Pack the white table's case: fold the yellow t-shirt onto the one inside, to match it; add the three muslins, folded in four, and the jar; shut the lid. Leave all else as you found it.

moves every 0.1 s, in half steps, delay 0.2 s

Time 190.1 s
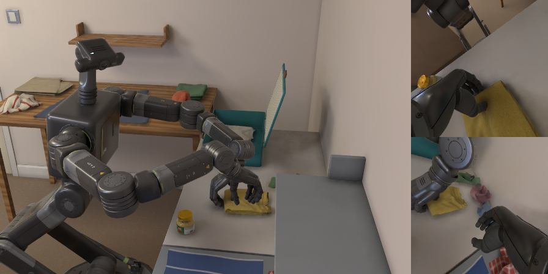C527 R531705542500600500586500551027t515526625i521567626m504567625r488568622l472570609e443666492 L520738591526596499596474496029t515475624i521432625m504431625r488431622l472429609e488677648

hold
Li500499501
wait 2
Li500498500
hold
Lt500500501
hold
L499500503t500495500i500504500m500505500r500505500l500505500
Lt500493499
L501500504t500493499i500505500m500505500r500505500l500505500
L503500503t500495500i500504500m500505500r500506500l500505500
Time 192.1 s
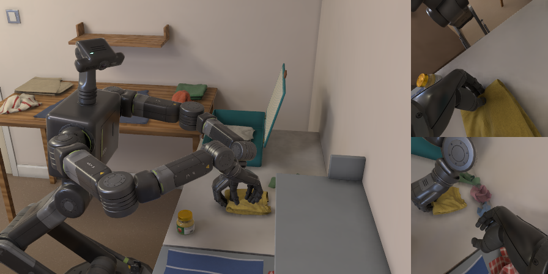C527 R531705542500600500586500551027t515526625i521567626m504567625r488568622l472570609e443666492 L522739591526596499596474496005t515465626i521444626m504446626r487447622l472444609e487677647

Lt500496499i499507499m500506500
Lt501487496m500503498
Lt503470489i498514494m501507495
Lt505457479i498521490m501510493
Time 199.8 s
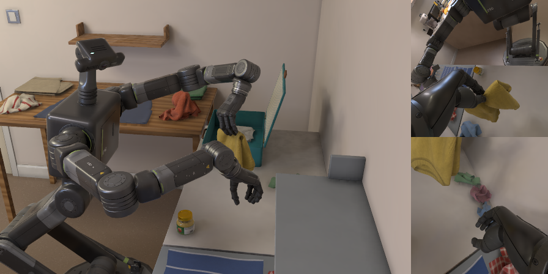C527 R531705542500600500586500551027t515526625i521567626m504567625r488568622l472570609e443666492 L523675607517599497580488559000t516461626i521447626m508448627r487453622l473451609e487647672

hold
hold
hold
L498490516498488501500
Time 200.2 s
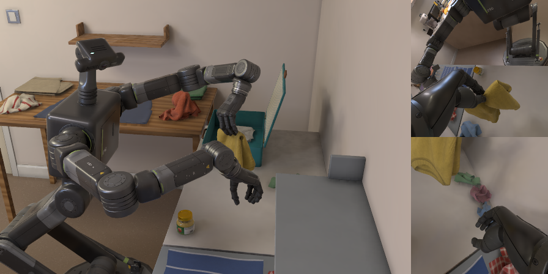C527 R531705542500600500586500551027t515526625i521567626m504567625r488568622l472570609e443666492 L523675607517599497580488559000t516461626i521447626m508448627r487453622l473451609e487647672

L497480529497476503500
L497474540497470503500
L496474538495470504500
L498476538495470504500
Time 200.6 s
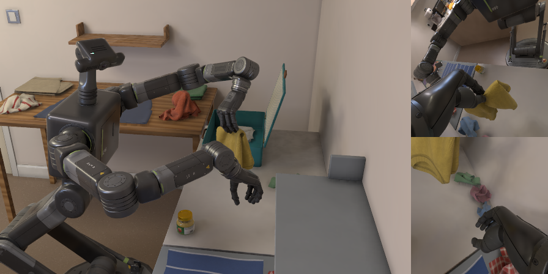C527 R531705542500600500586500551027t515526625i521567626m504567625r488568622l472570609e443666492 L523673610516599498574490567000t516461626i521447626m508448627r487453622l473451609e486646676

L500478537496470506500
L500480537498468505500
L501482539498468505500
L501484539495470504500e484494545
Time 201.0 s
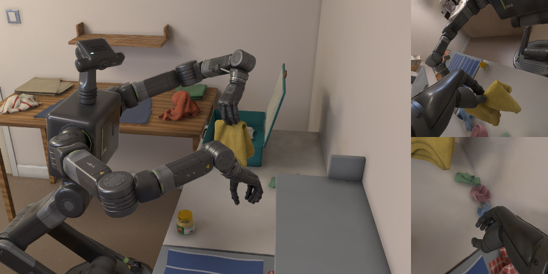C527 R531705542500600500586500551027t515526625i521567626m504567625r488568622l472570609e443666492 L523669617513599498559494580000t516461626i521447626m508448627r487453622l473451609e484646685

L501486540495470504500
L502488538497470503500
L505490539500468504500
L504490537500470504500
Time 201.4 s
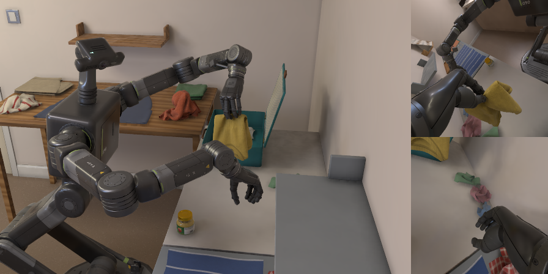C527 R531705542500600500586500551027t515526625i521567626m504567625r488568622l472570609e443666492 L524666625510599498541498591000t516461626i521447626m508448627r487453622l473451609e481645694

L505490539500470504500
L504492537500470504500
L505492539499468503500
L505490539499468503500
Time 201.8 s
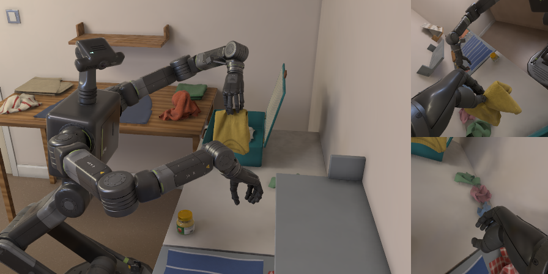C527 R531705542500600500586500551027t515526625i521567626m504567625r488568622l472570609e443666492 L525665632507600500522499598000t516461626i521447626m508448627r487453622l473451609e478645702

L505490539499468503500e477496533
L505492539500470504500e479494528
L505494539500470504500e477494529
L506492541500470504500
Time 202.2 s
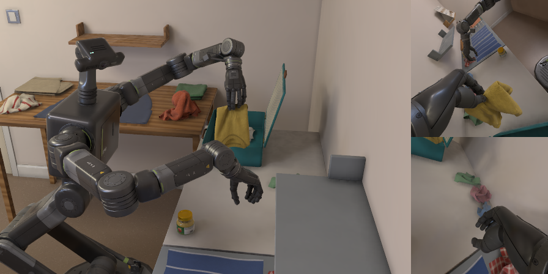C527 R531705542500600500586500551027t515526625i521567626m504567625r488568622l472570609e443666492 L526664640505600500500500600000t516461626i521447626m508448627r487453622l473451609e473645709

L505494543499470503500
L505496545499468503500
L506496547500468504500
L506496547500468504500
